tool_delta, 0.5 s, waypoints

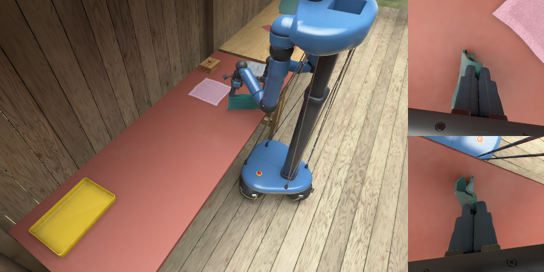R 380 1130 1460, -13 96 -25, 1 -25 -97, 6. L 154 1131 1458, -24 97 -4, 0 4 100, 6. Base. Camera 2055, -2 73 69, 100 3 0

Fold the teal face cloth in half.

R503453523490505501502 L492541532512495502501 B500500500
